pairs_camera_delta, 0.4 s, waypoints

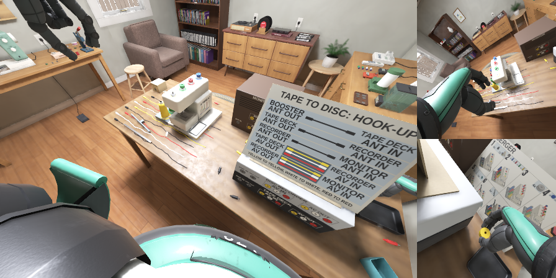R 590 182 523, -15 61 78, 6 -78 63, 21, tips 15 27 124, 23 63 125, 6 64 125, -10 42 57, -22 41 51. L -270 -196 294, 6 53 84, -34 81 -48, 40, tips 15 -19 125, 24 -74 126, 6 -74 125, -10 -40 66, -21 -40 59. Base. Head 20 48. Camera 645, -2 -64 -77

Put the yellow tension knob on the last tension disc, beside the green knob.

R: position x=-7 y=-69 z=-78 rotation rx=-0.4 ry=-1.5 rz=-1.4 grip=-15 thumb thumb_x=+2 thumb_y=+16 thumb_z=-5 index index_x=-1 index_y=-9 index_z=-2 middle middle_x=+0 middle_y=-9 middle_z=-3 ring ring_x=+0 ring_y=+0 ring_z=+0 little little_x=+0 little_y=+0 little_z=+0 | L: position x=+0 y=+0 z=+0 grip=+1 thumb thumb_x=+0 thumb_y=+0 thumb_z=+0 index index_x=+0 index_y=-1 index_z=+0 middle middle_x=+0 middle_y=+0 middle_z=+0 ring ring_x=+0 ring_y=+0 ring_z=+0 little little_x=+0 little_y=+0 little_z=+0 | base forward=+0 left=+0 turn_left=+0.0
